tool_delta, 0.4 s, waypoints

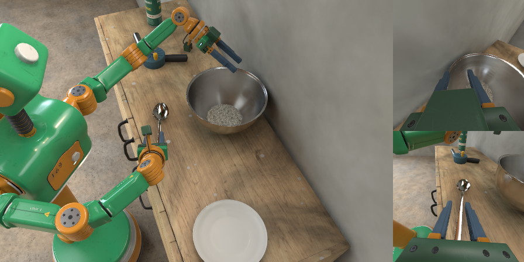R -129 813 596, -8 51 86, 100 0 9, 32. L 127 706 806, 77 53 -37, -37 -10 -92, 44. Camera 878, 0 80 60, 100 0 0

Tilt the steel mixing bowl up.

R506509507494507503500 L495471504507504496500
